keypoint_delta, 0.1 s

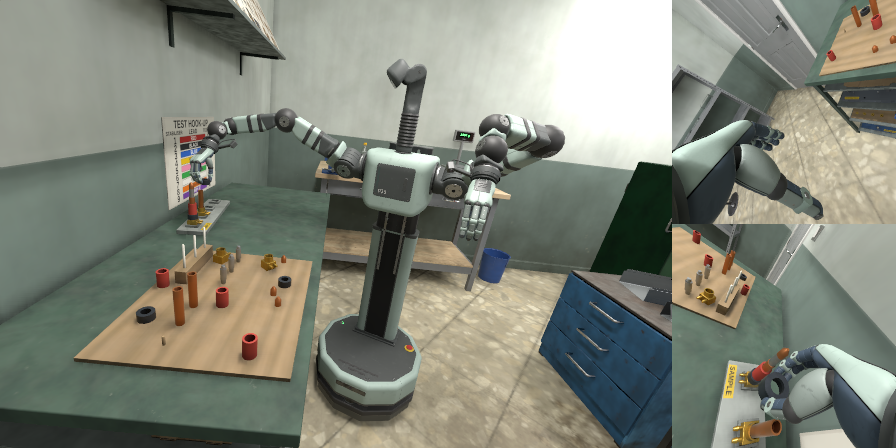R -459 277 1101, 15 99 -8, -50 0 -87, 29, tips 13 17 104, 20 59 105, 5 58 105, -8 36 47. L 332 213 662, 0 100 0, 41 0 91, 81, tips 13 10 103, 18 -89 104, 3 -89 105, -11 -90 102. Base. Camera 455, 4 34 94, 99 -11 0

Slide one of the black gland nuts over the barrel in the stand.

R473513530491501487505501513t501515497i500492498m500494498r500500500 L499500500 B500500500
